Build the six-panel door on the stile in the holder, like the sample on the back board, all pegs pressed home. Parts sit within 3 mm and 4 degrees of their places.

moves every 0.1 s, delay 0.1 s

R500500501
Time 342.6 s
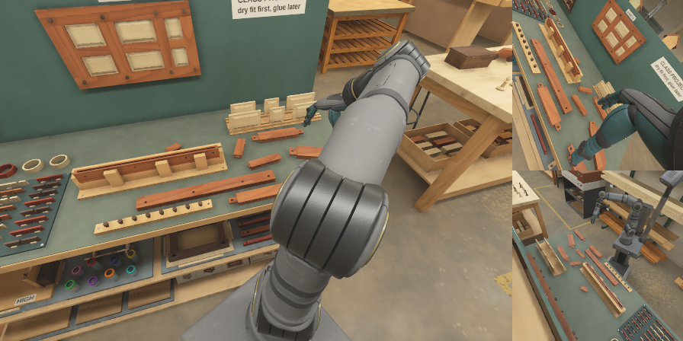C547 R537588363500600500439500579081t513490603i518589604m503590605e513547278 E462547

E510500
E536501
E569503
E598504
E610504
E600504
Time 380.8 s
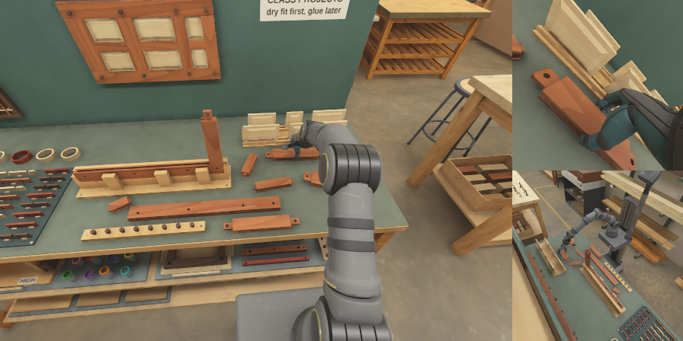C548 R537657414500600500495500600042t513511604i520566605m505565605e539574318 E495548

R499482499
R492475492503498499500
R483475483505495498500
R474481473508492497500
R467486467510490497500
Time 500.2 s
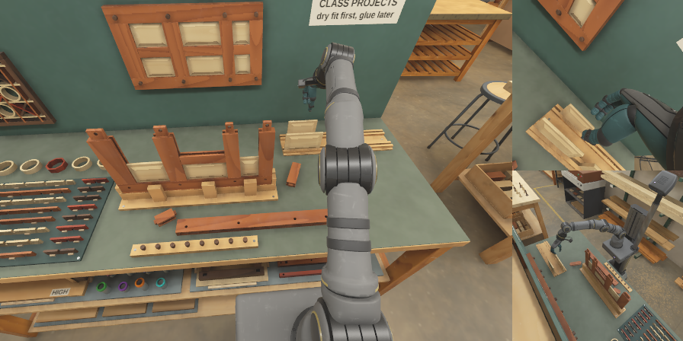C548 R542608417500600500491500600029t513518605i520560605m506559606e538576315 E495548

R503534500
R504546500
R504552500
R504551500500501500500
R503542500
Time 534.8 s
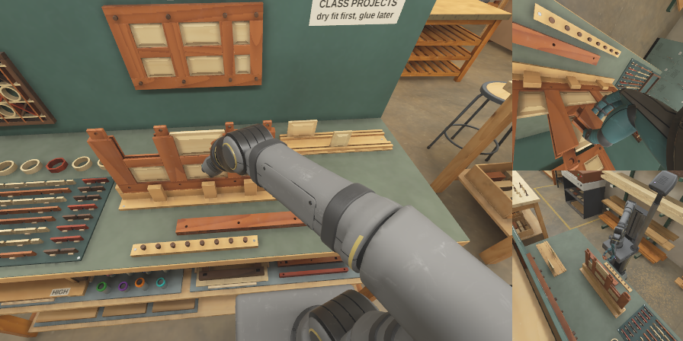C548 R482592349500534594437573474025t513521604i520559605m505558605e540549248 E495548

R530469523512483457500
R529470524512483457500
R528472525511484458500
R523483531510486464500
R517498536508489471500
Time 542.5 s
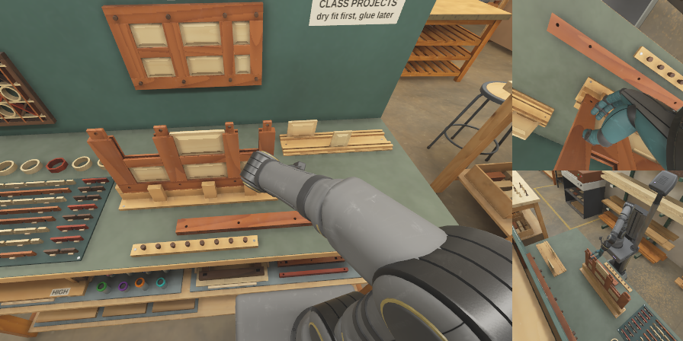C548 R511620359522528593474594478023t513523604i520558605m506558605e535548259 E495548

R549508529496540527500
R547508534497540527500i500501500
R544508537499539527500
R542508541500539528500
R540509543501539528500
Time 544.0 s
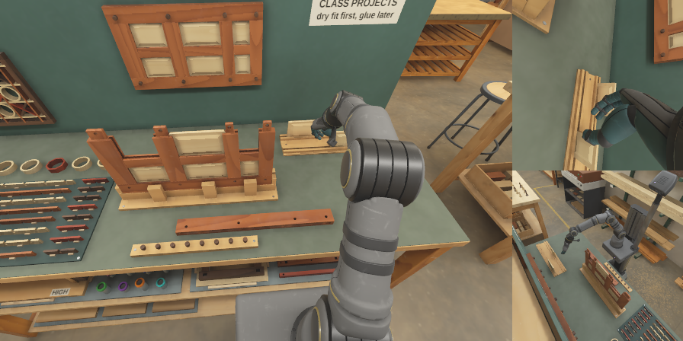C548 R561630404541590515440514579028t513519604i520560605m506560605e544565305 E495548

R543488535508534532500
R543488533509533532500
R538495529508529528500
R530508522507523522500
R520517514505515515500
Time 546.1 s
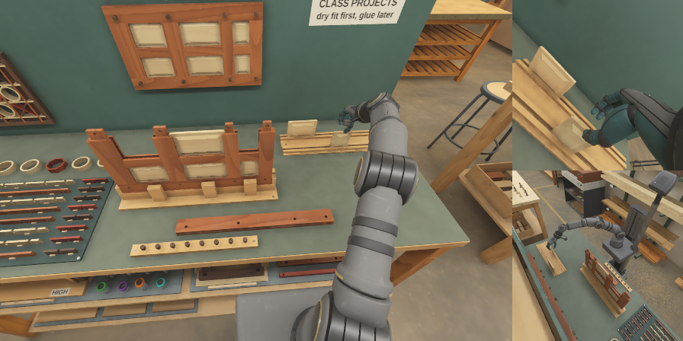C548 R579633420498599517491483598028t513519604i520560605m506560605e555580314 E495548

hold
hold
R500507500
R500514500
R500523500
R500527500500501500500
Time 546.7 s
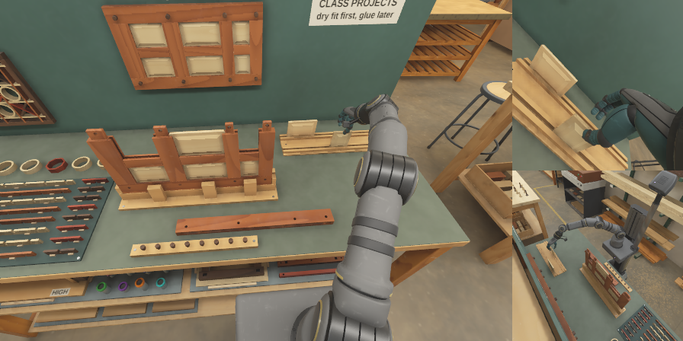C548 R579637420498599517491483598028t513519604i520560605m506560605e556581315 E495548

R500526500
R500520501
R500512500
R500506500
hold
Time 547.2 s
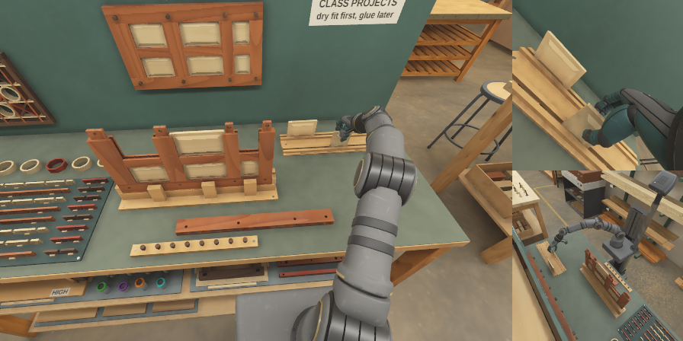C548 R579644420499599517492483598028t513519604i520560605m506560605e557583316 E495548

Rt500502500i500498500m500497500
Rt500504500i500495500m500495500
hold
Rt500503500i500495500m500495500
Rt500503500i500495500m500495500
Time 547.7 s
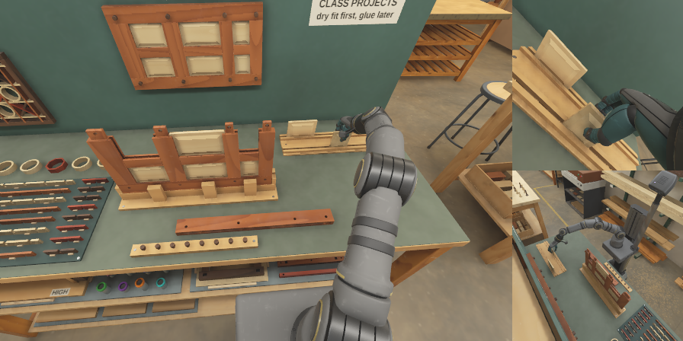C548 R579644420499599517492483598018t513523604i520554605m506554605e557583316 E495548

Rt500503500i500495500m500495500
Rt500503500i500495500m500495500
Rt500503500i500495500m500495500
Rt499500500i500499500m500499500
Rt500506499i500498499m500498499
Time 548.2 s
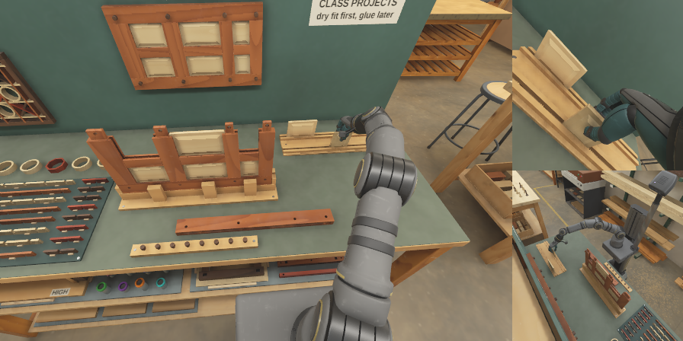C548 R579644420499599517492483598013t513524605i520549606m506549606e557583316 E495548

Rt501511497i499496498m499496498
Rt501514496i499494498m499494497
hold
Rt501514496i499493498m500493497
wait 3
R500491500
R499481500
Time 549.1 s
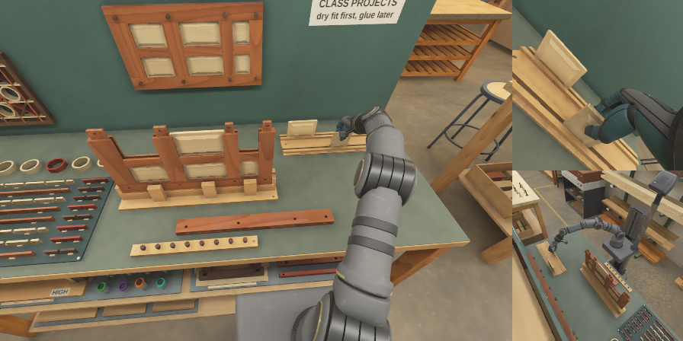C548 R579644420499599517492483598010t513526604i520549606m506549605e557583316 E495548

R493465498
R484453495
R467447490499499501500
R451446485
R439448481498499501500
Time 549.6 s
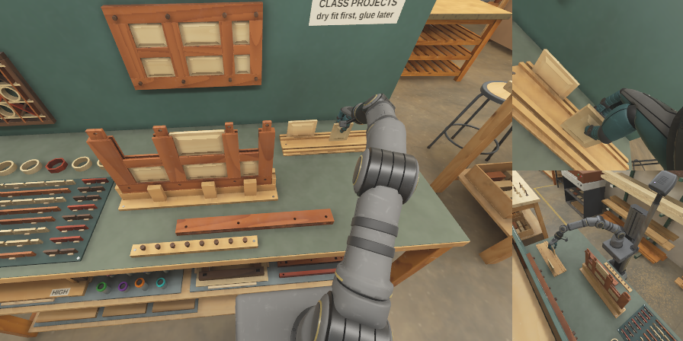C548 R573629418498599517492483598010t513526604i520549605m506549605e551574311 E495548

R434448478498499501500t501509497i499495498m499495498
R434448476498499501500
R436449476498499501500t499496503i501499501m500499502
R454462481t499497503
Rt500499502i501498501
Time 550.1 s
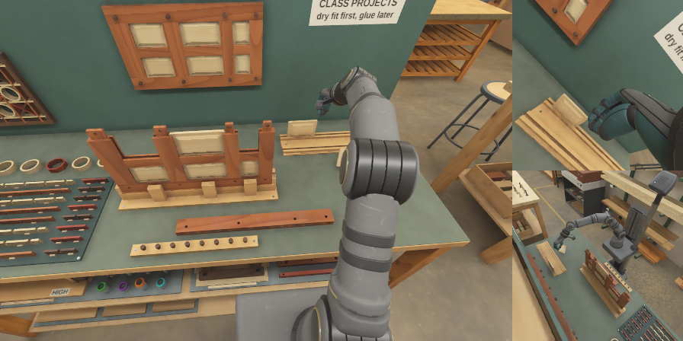C548 R547609410497599515491485598000t513534603i520544605m505543604e538560300 E495548

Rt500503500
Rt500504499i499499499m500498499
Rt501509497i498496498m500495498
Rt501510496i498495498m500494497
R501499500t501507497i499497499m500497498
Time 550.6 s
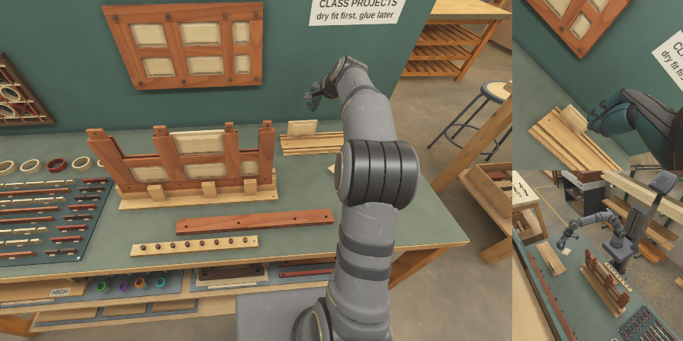C548 R543605408497599514491486599000t513536604i520542605m506541605e537559298 E495548

R500497500t500499499i500504500m500505500
R500495500t500488501i502513501m500513501
R500495500t500483501i501515501m500515501
Ri500513500m500514501
R501497500
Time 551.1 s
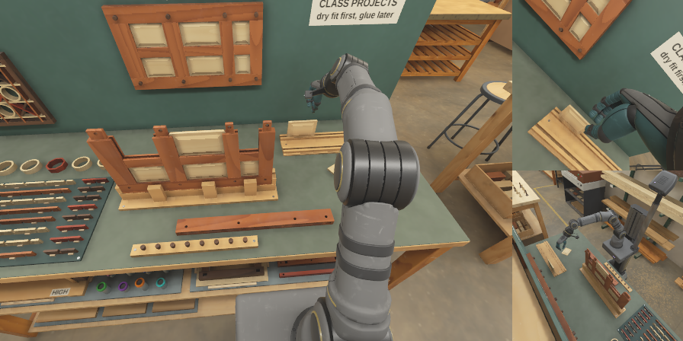C548 R543604408497599514491486599024t513521605i520558605m506558606e537559298 E495548

hold
hold
hold
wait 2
R508501495
R518502488
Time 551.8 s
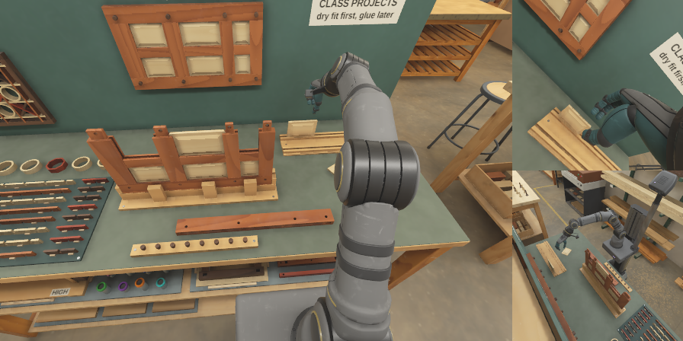C548 R544604407497599514490486599029t513519604i520560605m506560606e537559298 E495548

R537503476501501501500
R552505466
R564505456502502500500
R570505451503504500500
R571504447504507499500
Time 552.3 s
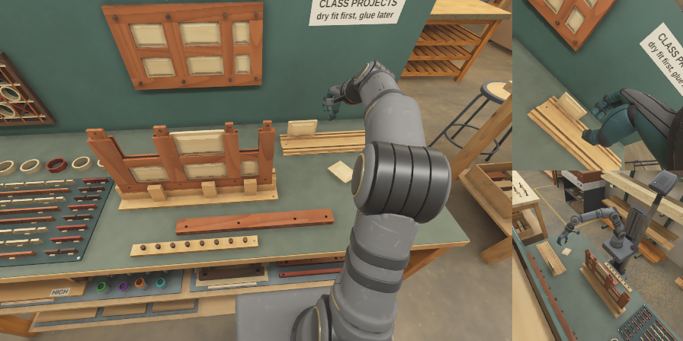C548 R563605395497599516493483598029t513519604i520560605m506560606e543554288 E495548

R571504445504509498500
R569502443504513496500
R568501441505516494500
R565500439506521493500
R563499437507525493500
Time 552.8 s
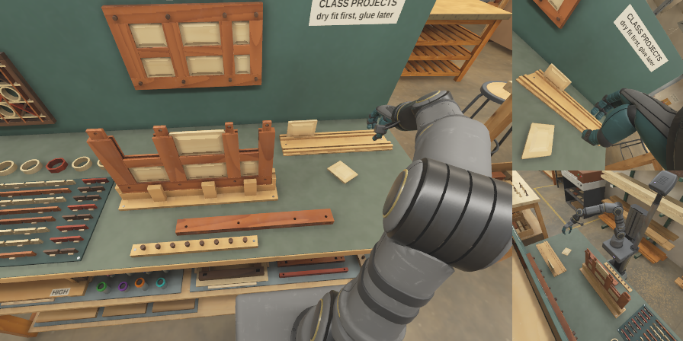C548 R590606372505597523509476597029t513519604i520560605m506560606e544549274 E495548

R561498435507529494500
R560498434507531495500
R560499434506533497500
R559499434506534499500
R558500434505534501500
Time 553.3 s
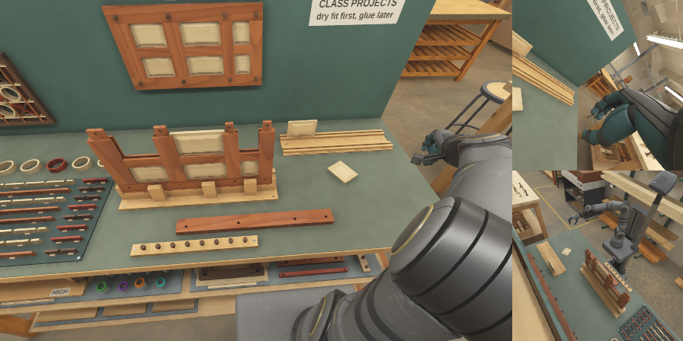C548 R615605347522594527545466582029t513519604i520560605m506560606e539548262 E495548

R555500436505533503500
R548500445504529503500
R539500456504524503500
R527500470503518502500
R518500480502512502500
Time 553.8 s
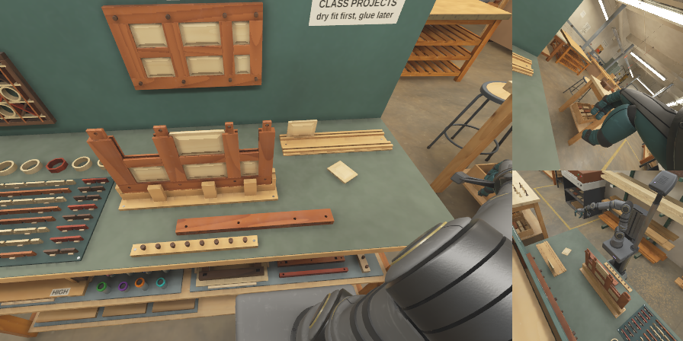C548 R632605327527593524572464559029t513519604i520560605m506560606e538548260 E495548

hold
hold
R501501499
hold
hold
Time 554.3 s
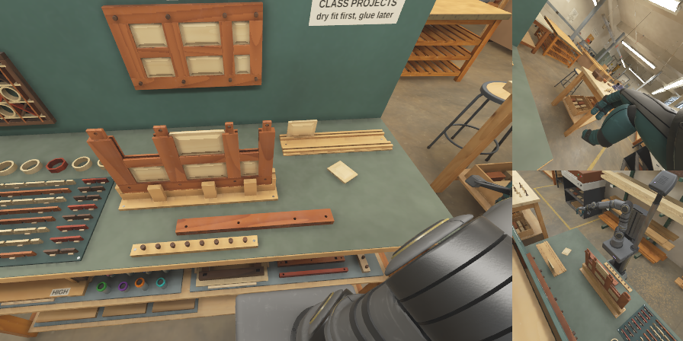C548 R635605323528593523577464553029t513519604i520560605m506560606e538548260 E495548

R500500501
hold
hold
R500500502
hold
R501500502
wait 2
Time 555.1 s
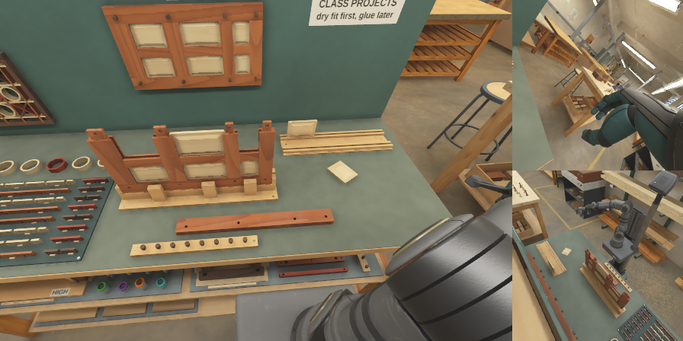C548 R636605323528593523577464553029t513519604i520560605m506560606e538548261 E495548

R500500501
hold
Rt500499500i500503500
Rt499487501i500516500m500508500
Rt499470498i500534494m499521498
Rt499460490i498541487m498541490
Rt500463485i497530488m498539488
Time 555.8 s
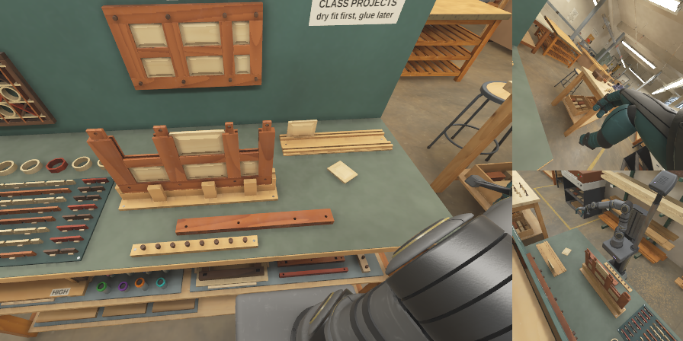C548 R636605323528593523577464553081t512492603i520591601m505582604e538548261 E495548

Rt500477486i498519489
Rt501489491m499514492
hold
hold
R497502507498497500500t500506505i500494505m500492506
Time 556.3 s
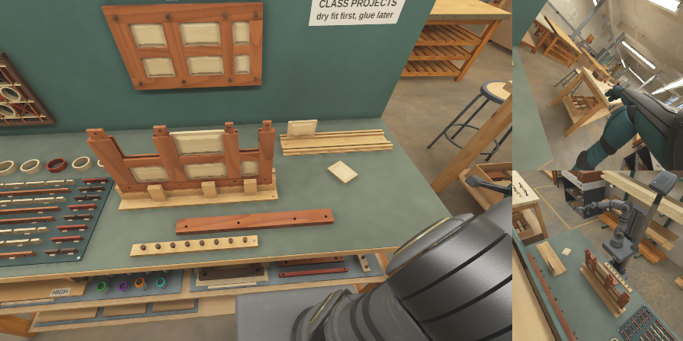C548 R636605323528593523577464553081t513469589i518610590m503610592e538548261 E495548

R492505515496492500500t500511509i500488509m500487509
R484511530492483501500t500511508i500488509m500487509
R476517543488475502500t500508505i500490507m500495504
R469522556485466503500i500495503m500495503
R464526565484461504500t500503502i500497502
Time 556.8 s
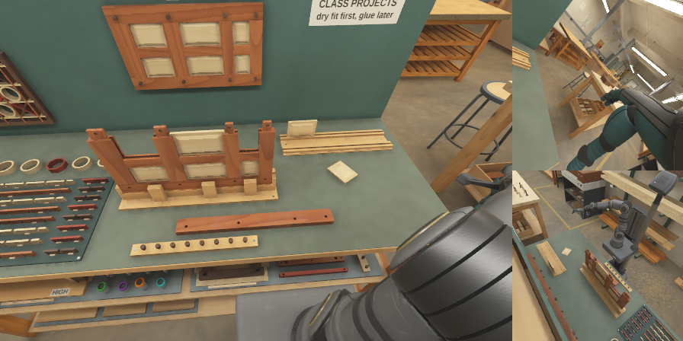C548 R630609332523595519566470569081t513481598i518596600m504598601e542548265 E495548

R461528570484457505500t500500501i500498501m500498500
R460529572485456505500t500498498i500495502m500497501
R459530571488456506500t500498498i500499500m500500501
R459532569490456507500t500502501m500501500
R456534566492457507500t500504502i500498501m500500499
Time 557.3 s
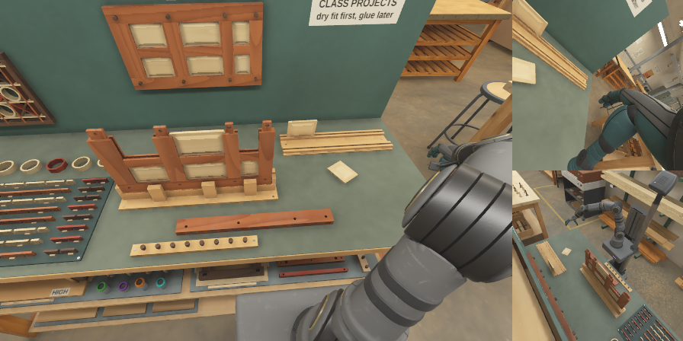C548 R615620359509599507517491598081t513481598i518592602m504594603e554554282 E495548

R454537563494457506500t500500501i500501500m500500499
R452539558496458504500t500500499i500501500m500499501
R452539553498461503500t500505502i500498501m500498502
R458534543500467501500t500502501i500501500m500500501
R465528534500474501500i500501499
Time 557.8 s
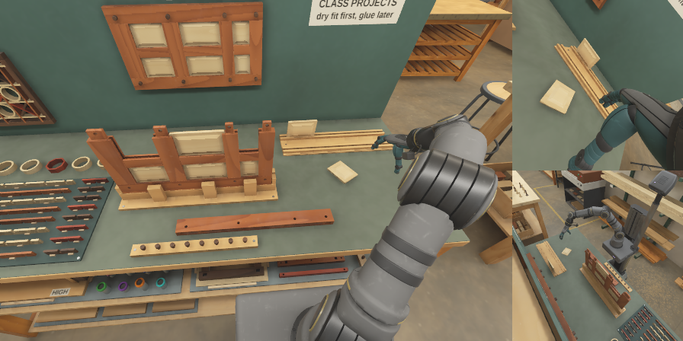C548 R596635382500600501461499592081t513485601i518592602m504593603e563568301 E495548

R475519523501482500500i500502499m500501499
R484513514501489500500
R492506507501494500500
hold
R499501501
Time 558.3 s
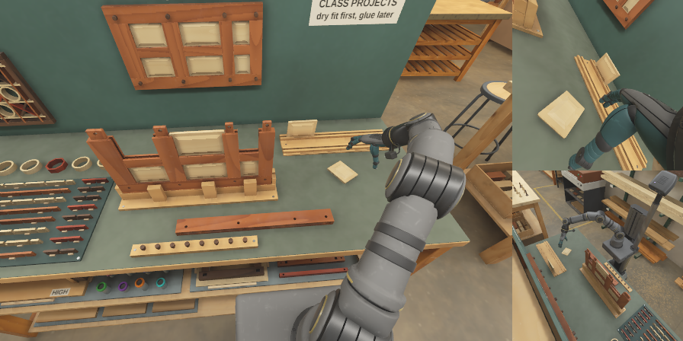C548 R588642390499600502443498582081t513485601i518594601m504594602e565575306 E495548

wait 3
R500499500
hold
R500498499
hold
hold
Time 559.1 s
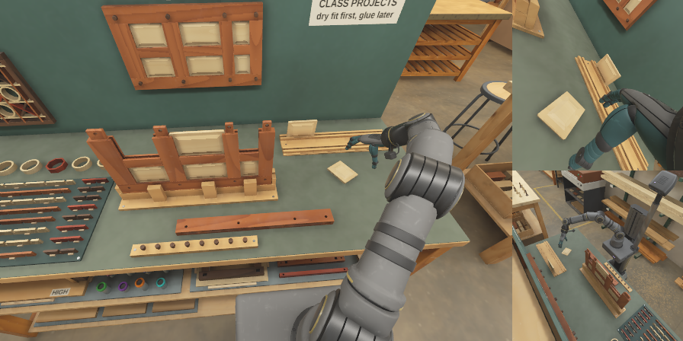C548 R588642390499600502442498582081t513485601i518594601m504594602e565575306 E495548

hold
hold
B500504500
B500516500
B500529500
B500534500
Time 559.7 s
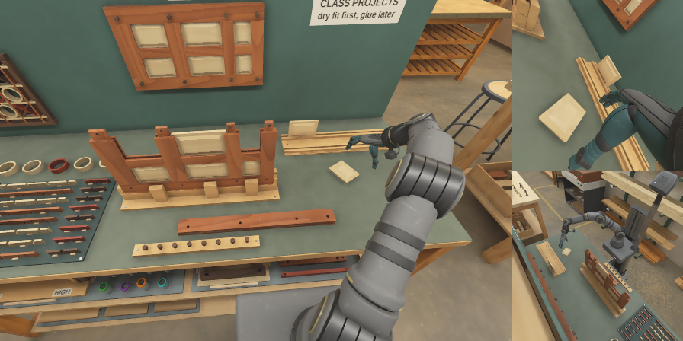C548 R584642389499600502442498582081t513485601i518594601m504594602e560575305 E495548

B501525500
hold
hold
hold
hold
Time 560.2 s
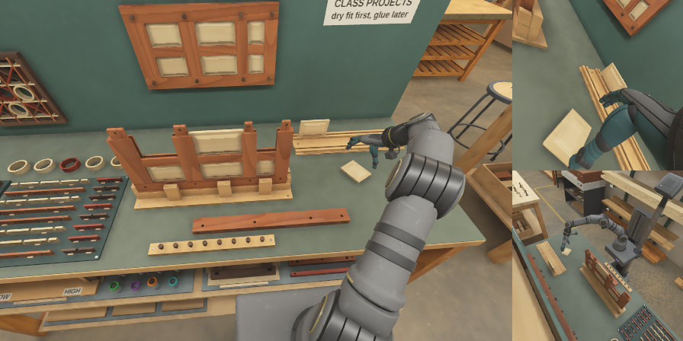C548 R588640392499600502443498582081t513485601i518594601m504594602e564573308 E495548

hold
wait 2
R500506500
R501512500
R501521499
R502525499
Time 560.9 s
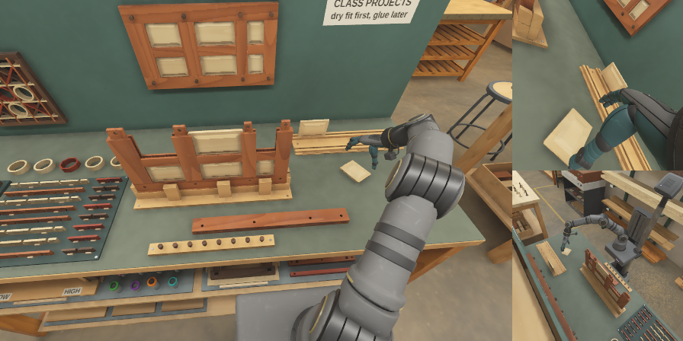C549 R590644392499600502442498582081t513485601i518594601m504594602e567575309 E495548

R502524499500501500500
R501519500
R501512500
hold
hold
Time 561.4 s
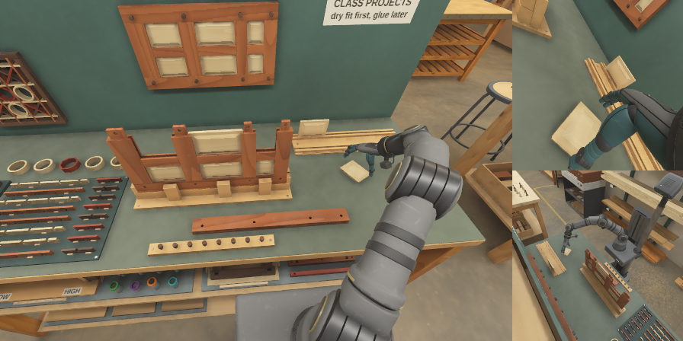C549 R590652392499600502443498582081t513485601i518594601m504594602e568578310 E495548

hold
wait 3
R500504500
R501510501
R501516501500500501500
R501518501
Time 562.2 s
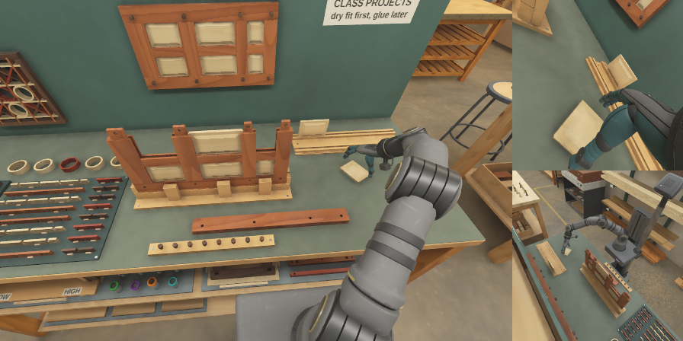C549 R590654392499600502443498582081t513485601i518594601m504594602e569579310 E495548

R500517500
R500513500
R499508500
hold
hold
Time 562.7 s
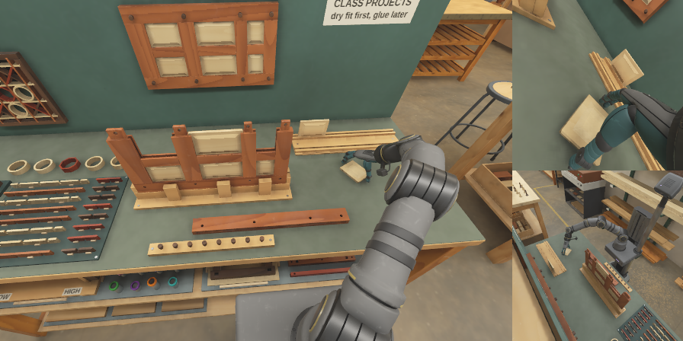C549 R590659392498600502443497582081t513485601i518594601m504594602e570581311 E495548

R500500500t500503502i500497502m500498502
Rt500505503i500494503m500496503
Rt500506502i500493503m500495502
Rt500506502i500494502m500494501
Ri500496501m500494500
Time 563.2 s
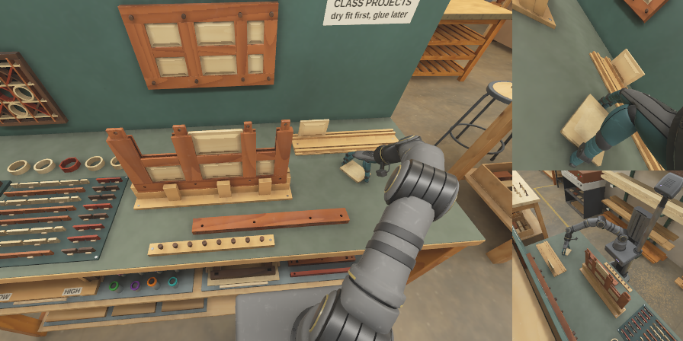C549 R590659392498600502443497582081t513490603i518589604m504590605e570581311 E495548

Rt500498499i500502499m500495500
Rm500494500
Rt500503501i500495502m500499501
Rt500507502i500492502
hold
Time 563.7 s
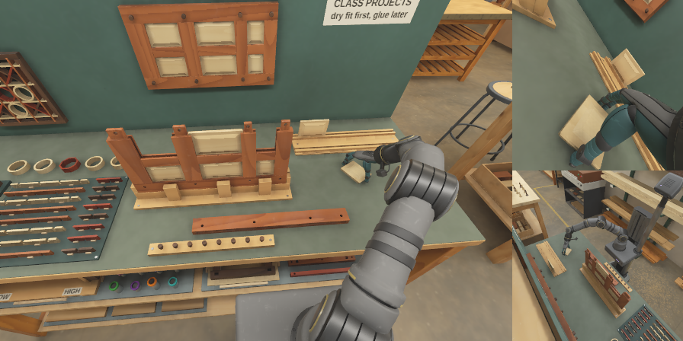C549 R590659392498600502443497582081t513489603i518587605m504586605e570581311 E495548

Ri500496501m500499500
Rt500505502m500498500
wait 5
R500501500
hold
hold
R500502491500502500500
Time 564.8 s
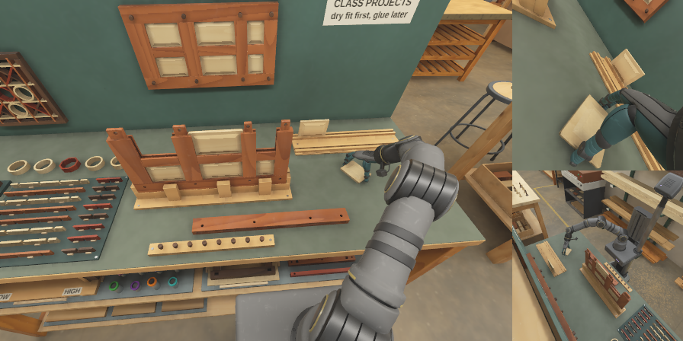C549 R590659392499600502443497582081t513489603i518586605m504586605e570581311 E495548

R501502482500504500500
R502502471499506500500
R503501464499507500500
R503501460499508500500
R503501458500509500500t502505502
